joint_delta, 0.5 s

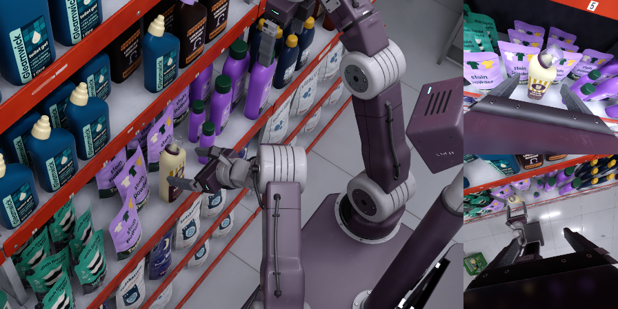R joints 14 18 46 0 115 -14, 386 -268 1331, 0 0 -100, 0 -100 0, 110. L joints -53 59 100 -110 41 154, 499 -120 925, 78 0 -63, 0 -100 0, 100. Torso joints 727. Camera -13 610 2334, 26 -49 -83, -81 -59 9

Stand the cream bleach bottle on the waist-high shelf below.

R500502498500500500500 L455393592614460433500
